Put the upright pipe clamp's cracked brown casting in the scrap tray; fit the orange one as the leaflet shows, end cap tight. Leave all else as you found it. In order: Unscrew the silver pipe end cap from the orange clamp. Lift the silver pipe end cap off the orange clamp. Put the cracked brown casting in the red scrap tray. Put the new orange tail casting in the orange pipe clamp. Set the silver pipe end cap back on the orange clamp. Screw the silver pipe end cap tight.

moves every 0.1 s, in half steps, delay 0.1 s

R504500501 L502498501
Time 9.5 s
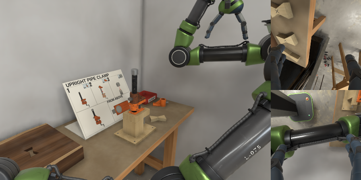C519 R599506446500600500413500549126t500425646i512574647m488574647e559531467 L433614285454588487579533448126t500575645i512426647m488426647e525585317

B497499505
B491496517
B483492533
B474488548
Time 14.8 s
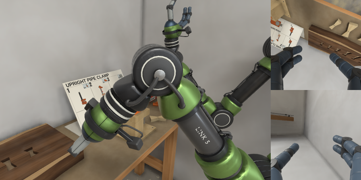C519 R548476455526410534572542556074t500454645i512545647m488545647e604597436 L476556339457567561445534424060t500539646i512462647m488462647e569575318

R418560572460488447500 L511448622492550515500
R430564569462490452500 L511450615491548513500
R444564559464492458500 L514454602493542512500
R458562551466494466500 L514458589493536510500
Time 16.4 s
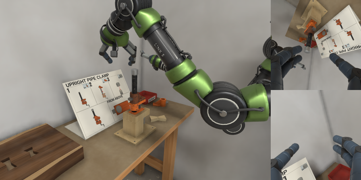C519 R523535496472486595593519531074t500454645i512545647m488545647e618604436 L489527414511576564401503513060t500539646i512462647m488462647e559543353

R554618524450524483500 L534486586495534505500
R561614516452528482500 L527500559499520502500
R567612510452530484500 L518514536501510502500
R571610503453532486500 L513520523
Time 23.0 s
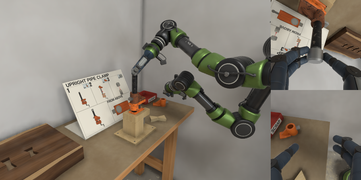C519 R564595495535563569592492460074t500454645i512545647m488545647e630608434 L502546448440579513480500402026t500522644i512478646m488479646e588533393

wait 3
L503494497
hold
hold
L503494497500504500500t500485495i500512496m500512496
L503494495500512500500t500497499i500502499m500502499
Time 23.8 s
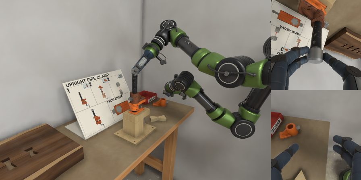C519 R564595495535563569592492460074t500454645i512545647m488545647e630608434 L502546448440579513480500402026t500522644i512478646m488479646e588533393

L502496493500532500500t500501500i500499500m500499500
L500496492501556502500t500502500i500498500m500498500
L499496490501584502500t500503500i500497500m500497500
L497498488501604502500t500503500i500497500m500497500
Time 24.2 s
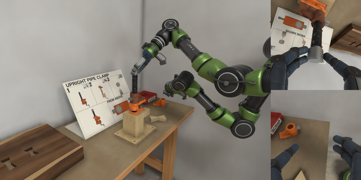C519 R564595495535563569592492460074t500454645i512545647m488545647e630608434 L502546448444579525460501408031t500524645i512475646m488476646e588540391

L495500489500616500500
L493498490501620502500
L493498491502622501500m500499500
L494496493502622501500t500501500m500498500
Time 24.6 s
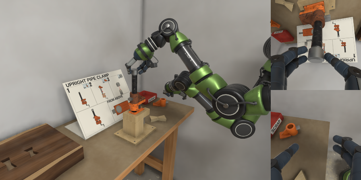C519 R564595495535563569592492460074t500454645i512545647m488545647e630607434 L502546448471579553413501452037t500527645i512473646m488474646e583554381

L493496496502624501500t500502500i500499500
L493496496502620501500
L493496498504608501500t500502501
L495496497504594499500
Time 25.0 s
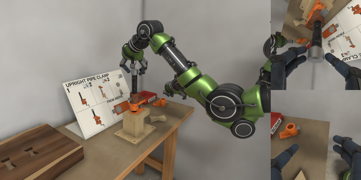C519 R564595495535563569592492460074t500454645i512545647m488545647e630608434 L501546448512580559402500519039t500529645i512472646m488472646e572551371

L496496499504582499500
L499496498502558499500
L501498498502532499500
hold
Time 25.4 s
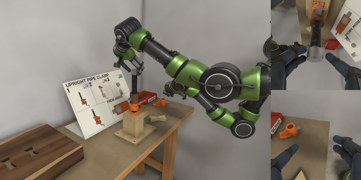C519 R564595495535563569592492460074t500454645i512545647m488545647e630608434 L501545448536579550419500559041t500530646i512472646m488472646e564534367

hold
hold
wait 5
Lt500495500i500504500m500505500
hold
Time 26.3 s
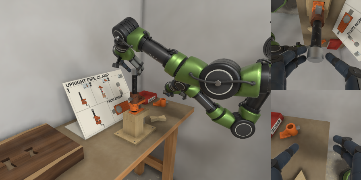C519 R564595495535563569592492460074t500454645i512545647m488545647e630608434 L501546448538579549421500561041t500530646i512472646m488472646e563531367

Lt500495500i500504500
Lt500496500i500504500m500504500
Lt500495498m500503499
Lt500487495i500509497m500509497
Lt500480492i500515495m500515495
L503498495i500515495
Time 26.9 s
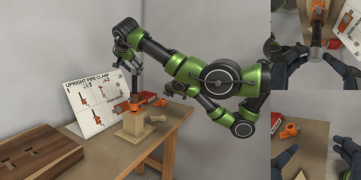C519 R564595495535563569592492460074t500454645i512545647m488545647e630608434 L501546448538579549421500561029t500523645i512476646m488478646e563531367

L503498495500490500500t500481493i500516495m500515495
L505498495500466500500
L509498493500442500500
L510498493500424500500t500482493
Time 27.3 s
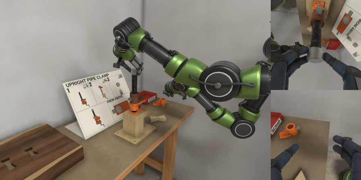C519 R564595495535563569592492460074t500454645i512545647m488545647e630608434 L501546448535579551418500557027t500522644i512477646m488479646e564535367

L512498492500402500500
L513498494500382500500
L514498498500368500500t500483494i500515496m500514496
L515498500500362500500
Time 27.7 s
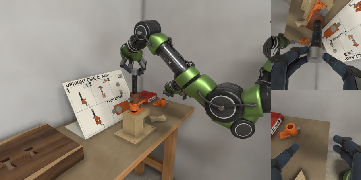C519 R564595495535563569592492460074t500454645i512545647m488545647e630608434 L502546448506579561400501508027t500522644i512477646m488479646e573552370

L513498503498360501500
L514498505498360501500m500513496
L512498507496374501500t500484494i500514496
L510498507496390501500m500512496
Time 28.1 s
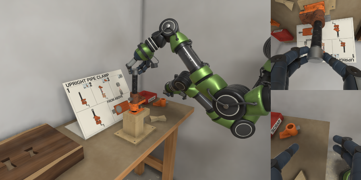C519 R564595495535563569592492460074t500454645i512545647m488545647e630608434 L502546448461579547424502435027t500522644i512477646m488479646e584554382

L508498506496404501500t500485495i500513496
L507498502498430501500
L508498498498458501500
hold
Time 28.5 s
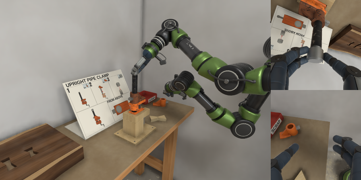C519 R564595495535563569592492460074t500454645i512545647m488545647e630608434 L502546449441579517472501404027t500522644i512477646m488479646e588536392

hold
hold
hold
L503498497500506500500t500490497i500509498m500508498
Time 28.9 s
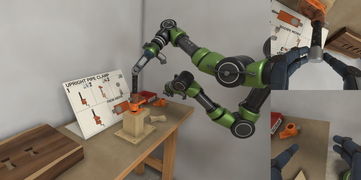C519 R564595495535563569592492460074t500454645i512545647m488545647e630608434 L503546448440579512480500402027t500522644i512477646m488479646e588532393

L503498497500514500500t500498500i500502500m500502500
L501498496500534500500t500501500i500499500m500499500
L500500492500556500500t500502500i500498500m500498500
L499500490500582500500t500503500i500497500m500497500
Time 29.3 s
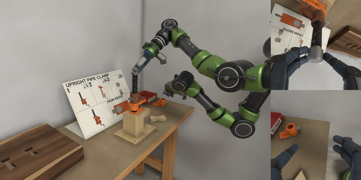C519 R564595495535563569592492460074t500454645i512545647m488545647e630608434 L503546449442579519469500405030t500524645i512476647m488477647e588536392

L496500487501602502500t500503500i500496500m500497500
L495498489501616502500i500497500
L493498490501620502500t500502500
L493496491502622501500t500501500
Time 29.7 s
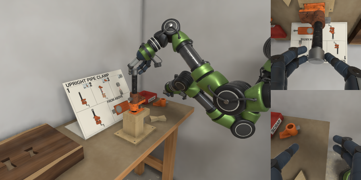C519 R564595495535563569592492460074t500454645i512545647m488545647e630608434 L502546448462580547422501437037t500527645i512472647m488474647e585552384

L492496494502622501500m500499500
L492496494502624501500m500498500
L491496496504622499500t500501500
L493494498504608499500
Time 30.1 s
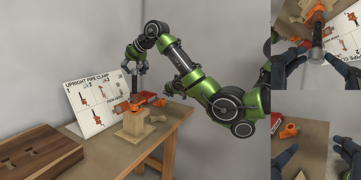C519 R564595495535563569592492460074t500454645i512545647m488545647e630608434 L502546448502580560400500503038t500528645i512472647m488473647e575554373

L493494498504594499500m500499500
L496494499504580499500
L499496498504558499500t500501500
hold
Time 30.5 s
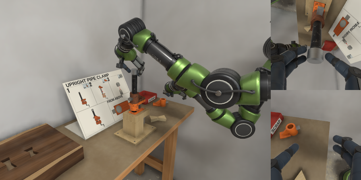C519 R564595495535563569592492460074t500454645i512545647m488545647e630608434 L501546448533579551416501554040t500529645i512472647m488472647e565539368

hold
L503498497i500499500
hold
L503498497500500500500
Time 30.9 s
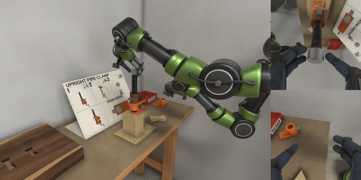C519 R564595495535563569592492460074t500454645i512545647m488545647e630608434 L501546448538579549421500561041t500530645i512472647m488472647e563532367

L503498497t500496500i500505500m500505500
hold
Lt500496500i500505500m500505500
Lt500496500i500504500m500504500
Lt500500501i500501500m500501500
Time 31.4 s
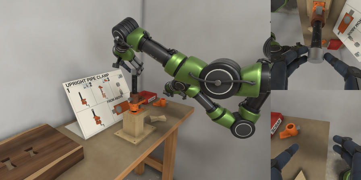C519 R564595495535563569592492460074t500454645i512545647m488545647e630608434 L501546448538579549421500561033t500526645i512476647m488476647e563531367

Lt500492498i500507498m500507498
Lt500482493i500515495m500514495
Lt500478491i500518494m500517494
L503498497500490500500t500482493i500516495m500514495
L505496495500466500500i500517495m500515496
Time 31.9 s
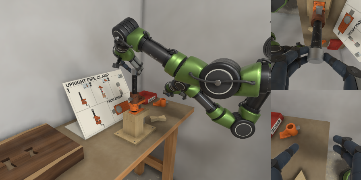C519 R564595495535563569592492460074t500454645i512545647m488545647e630608434 L501546448538579548421501561027t500522644i512477646m488479646e563531367

L507496494501442502500
L509496493501424502500t500483494i500516495m500514496
L511496495501402502500t500484494
L513498496501384502500t500485495i500514496m500512496
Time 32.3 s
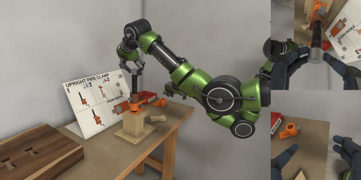C519 R564595495535563569592492460074t500454645i512545647m488545647e630608434 L501546448520579558405501533027t500522644i512478646m488480646e567544368

L516498498501368502500
L515498502501362502500t500486495m500511496
L514498505500358500500i500513496
L512498507498360501500
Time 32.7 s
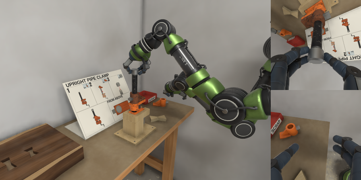C519 R564595495535563569592492460074t500454645i512545647m488545647e630608434 L502546448476579557408501460027t500523644i512478646m488480646e579556376

L512496505498374501500
L510496506496390501500
L507496504498404501500
L507496502498430501500
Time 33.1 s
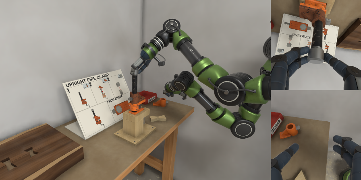C519 R564595495535563569592492460074t500454645i512545647m488545647e630608434 L502546449445579528456501410027t500523644i512478646m488480646e587546388

L506496498498458501500
hold
hold
hold
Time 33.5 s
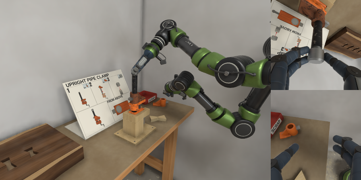C519 R564595495535563569592492460074t500454645i512545647m488545647e630608434 L502546449440579513480500402027t500523644i512478646m488480646e588532393

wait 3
L505496496
hold
hold
L505496496501504502500t500490497i500508498m500507498
L505496495501512502500t500498500i500502500m500502500
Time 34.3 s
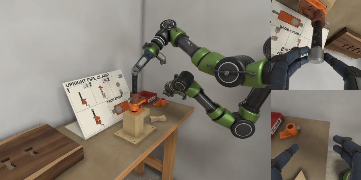C519 R564595495535563569592492460074t500454645i512545647m488545647e630608434 L502546449440579513480500402027t500523644i512478646m488480646e588532393

L503496495500534500500t500501500i500499500m500499500
L502496491500556500500t500502500i500498500m500498500
L499496490500584500500t500503499i500497499m500497499
L496498487500602500500t500503500i500497500m500497500
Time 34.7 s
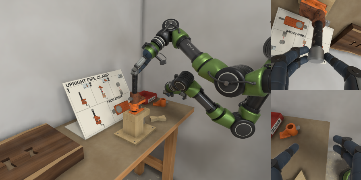C519 R564595495535563569592492460074t500454645i512545647m488545647e630608434 L503546449444579525460501409032t500526645i512476647m488478646e588540391

L494498487501616502500i500497500
L492498488501620502500t500502500
L493496490501622502500t500501500m500499500
L494496493502622501500i500498500m500497500
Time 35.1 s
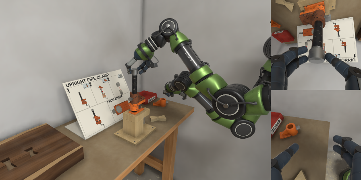C519 R564595495535563569592492460074t500454645i512545647m488545647e630608434 L502546448471580553412501452037t500529645i512473646m488475646e583554381

L493496496502624501500m500497500
L491496496502620501500m500497500
L491494496504608501500t500500501
L493494498504594499500
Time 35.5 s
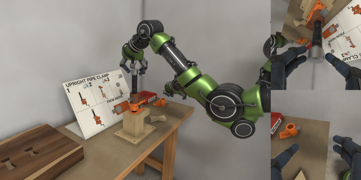C519 R564595495535563569592492460074t500454645i512545647m488545647e630608434 L502546448512580559402500520040t500529645i512472646m488472646e572551371

L496496499504582499500
L500496500502558499500
L501498498502532499500
hold
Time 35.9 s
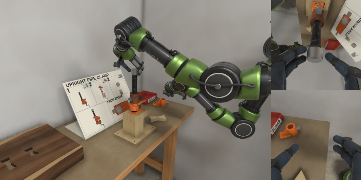C519 R564595495535563569592492460074t500454645i512545647m488545647e630608434 L501545448536579549419500559040t500529646i512472646m488472646e564534367

hold
hold
hold
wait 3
L503500497
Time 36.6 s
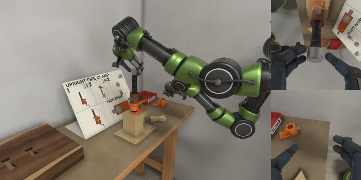C519 R564595495535563569592492460074t500454645i512545647m488545647e630608434 L501545448538579549421500561040t500529646i512472646m488472646e563531367

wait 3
Lt500497500i500502500m500502500
Lt500495500i500505500m500504500
Lt500495500m500504500
Lt500495500i500505500m500504500
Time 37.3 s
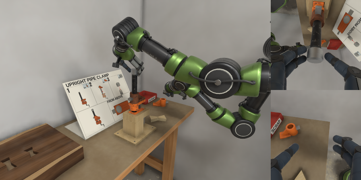C519 R564595495535563569592492460074t500454645i512545647m488545647e630608434 L501546448538579549421500561036t500527646i512473646m488473646e563531367

Lt500499500i500501500m500501500
Lt500495498i500504499m500503499
Lt500487495i500509497m500508497
Lt500481492i500515495m500513496
L503496497500498500500m500513496
L505496495500478500500t500481493i500516495m500514496
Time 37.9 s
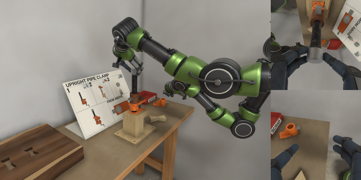C519 R564595495535563569592492460074t500454645i512545647m488545647e630608434 L501546448538579549421500561027t500521644i512476646m488478645e563531367

L506496492500452500500i500517495m500514496
L508496492500432500500
L510496493500412500500
L513496494500392500500t500482493i500516495m500513496
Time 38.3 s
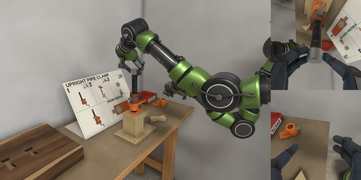C519 R564595495535563569592492460074t500454645i512545647m488545647e630608434 L501546448524579556408501538027t500521644i512477646m488478646e566542368

L513496496501374502500
L514496498501364502500
L515496500501360502500t500483494i500515496
L514496505499360502500
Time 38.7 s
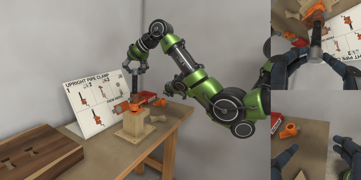C519 R564595495535563569592492460074t500454645i512545647m488545647e630608434 L502546448482579558405501469027t500521644i512477646m488478646e577555374

L514496505499366502500
L510496506498382501500t500484494m500512496
L510496506498398501500
L507496504498416501500i500514496m500512497
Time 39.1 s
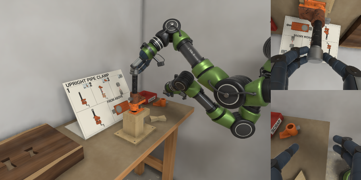C519 R564595495535563569592492460074t500454645i512545647m488545647e630608434 L502546448447579531450501413027t500521644i512477646m488478646e586548387

L508496500496444501500
hold
hold
L503498495500498500500t500485495m500511497
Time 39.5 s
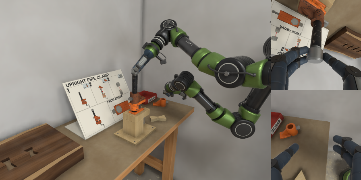C519 R564595495535563569592492460074t500454645i512545647m488545647e630608434 L502546448440579512479500402027t500521644i512477646m488478646e588533393

hold
Lt500487496i500512496m500510497
L505496496500504500500t500494498i500506499m500504499
L505496496500508500500t500500499i500499500m500499500
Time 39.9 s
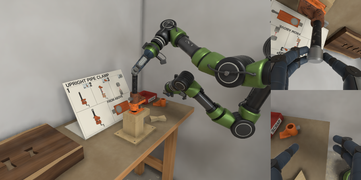C519 R564595495535563569592492460074t500454645i512545647m488545647e630608434 L502546448440579512480500402027t500522645i512477646m488478646e588532393

L503498495500526500500t500501500i500498500m500498500
L500498494500548500500t500502500i500497500m500497500
L499498490500576500500t500503500i500497500m500497500
L497498488500598500500t500503500i500497500m500497500
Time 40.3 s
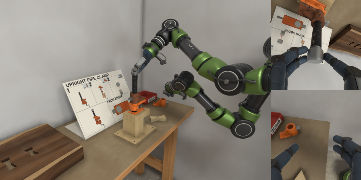C519 R564595495535563569592492460074t500454645i512545647m488545647e630608434 L502546448443579523463500407032t500524645i512474647m488475646e588539392

L495498489501612502500i500499500
L495498489501620502500t500501500
L493496491502622501500t500501500
L493496491502622501500t500502500i500499500m500499500
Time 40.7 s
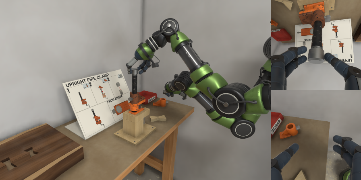C519 R564595495535563569592492460074t500454645i512545647m488545647e630608434 L502546448468580551415500447037t500527645i512472647m488473646e583554382

L492496494502622501500
L493496496502622499500t500502501
L491496498504612499500
L493494498504598499500
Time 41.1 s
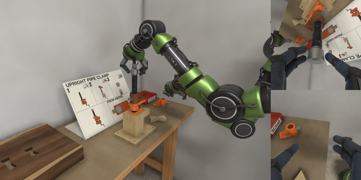C519 R564595495535563569592492460074t500454645i512545647m488545647e630608434 L502546448509580559401500514040t500529645i512472647m488472646e573552371

L496496499504586499500
L498496499502566499500
L501496498502540499500m500499500
hold
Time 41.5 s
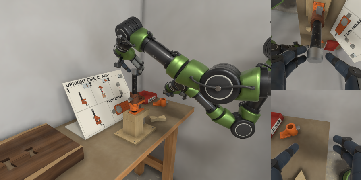C519 R564595495535563569592492460074t500454645i512545647m488545647e630608434 L501546448535579550418500558041t500530646i512471647m488472646e564535368

hold
hold
hold
Lt500495500i500504500m500504500
Li500505500
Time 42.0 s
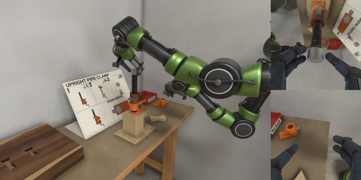C519 R564595495535563569592492460074t500454645i512545647m488545647e630608434 L501545448538579548421500561041t500530646i512471647m488471646e563531367

Lt500494500i500505500m500504500
Lt500496500i500505500m500504500
Lt500499500i500501500m500499500
Lt500491497i500506498m500505499
Lt500483493i500513496m500511497
Lt500480492i500515495m500514496
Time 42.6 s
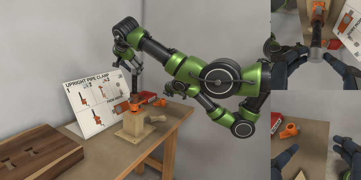C519 R564595495535563569592492460074t500454645i512545647m488545647e630608434 L501545448538579548421500561031t500524646i512477647m488476646e563531367

L503498497500496500500t500482493m500512496
L505498495500474500500i500515495m500513496
L507498494502448499500t500483494m500512496
L510496493502428499500
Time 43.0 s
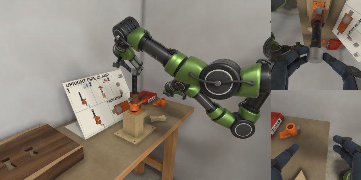C519 R564595495535563569592492460074t500454645i512545647m488545647e630608434 L501546448536579549419501558027t500522644i512477646m488478646e564533367

L513498494500408500500
L513498496500388500500
L516498498500372500500
L516498500501362502500
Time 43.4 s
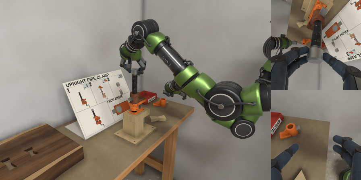C519 R564595495535563569592492460074t500454645i512545647m488545647e630608434 L501546448509579561401501513027t500522645i512477646m488478646e572551370

L516498504498360501500
L514498506498358501500
L512496507498370501500
L510496506498384501500
